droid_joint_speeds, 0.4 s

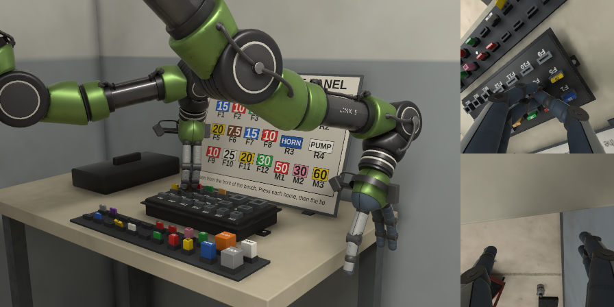R joints 18 37 40 -13 -116 -19, 568 -399 5, 0 0 -100, 100 0 0, 126, tips 0 -75 146, 12 74 147, -12 74 147. L joints -28 21 80 -29 -98 -108, 535 14 69, -20 -10 -97, 61 77 -21, 0, tips 0 4 143, 12 -7 146, -12 0 143. Torso joints 753. Base. Camera -225 -773 376, 73 64 -22, 66 -75 -1

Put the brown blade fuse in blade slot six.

[0.00, 0.01, -0.02, 0.00, 0.01, 0.00, 0.00, 0.000, 0.000, 0.000, 0.000, 0.000, 0.000, 0.000, 0.000, 0.000, 0.00, 0.00, -0.06, 0.00, 0.05, 0.03, 1.00, 0.000, 0.000, 0.000, 0.000, 0.000, 0.000, 0.000, 0.000, 0.000, 0.000, 0.000, 0.000, 0.000]
